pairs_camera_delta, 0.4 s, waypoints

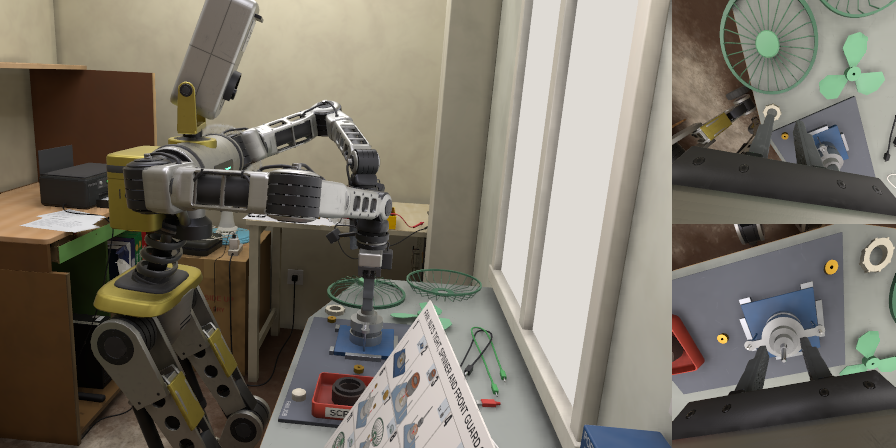R 69 163 1272, -4 97 25, 10 -25 96, 45. L 58 54 1462, -5 97 24, 70 21 -68, 28. Base. Camera 579, 4 -97 -25

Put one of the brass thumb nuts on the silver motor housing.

R: position x=-8 y=-41 z=-42 rotation rx=-0.1 ry=+0.0 rz=+0.0 | L: position x=-43 y=+71 z=-44 | base forward=+0 left=+0 turn_left=+0.0
